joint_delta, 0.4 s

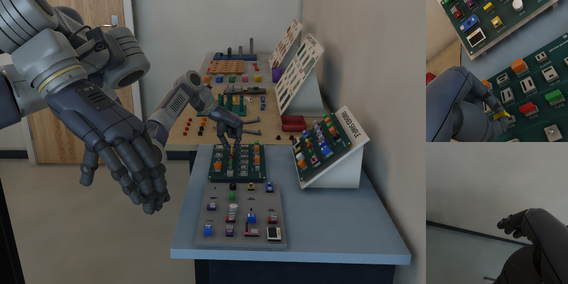R joints -46 100 52 127 -88 -97 -62, 370 -291 1098, 0 0 -100, 94 -34 0, 96, tips 15 -12 123, 21 106 124, 4 106 125, -13 107 122, -28 104 102. L joints -4 37 66 99 0 -91 -56, 456 445 840, 6 -1 -100, -99 -15 -6, 0, tips 16 -38 123, 17 -53 125, 7 -45 63, -10 -43 56, -22 -42 51. Torso joints 542. Base. Camera 546 -759 1355, -11 92 -38, 99 11 -3

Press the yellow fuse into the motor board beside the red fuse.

L499495503496504507498501t502490497i501510496m500500500r500500500l500500500 B500500500
